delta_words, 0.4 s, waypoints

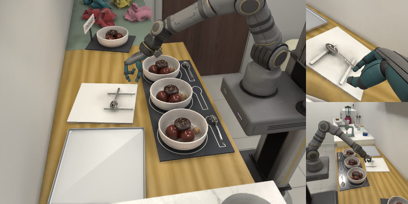R -76 619 880, -2 97 -24, -100 -1 5, 7, tips 13 25 104, 13 53 105, 5 37 62. Base. Camera 697, 0 64 77, 100 0 0

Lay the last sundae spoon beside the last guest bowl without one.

R left 53 down 20 near 43 tipaway 1 cw 2 close 1t500501500i500500500m500500500 B500500500
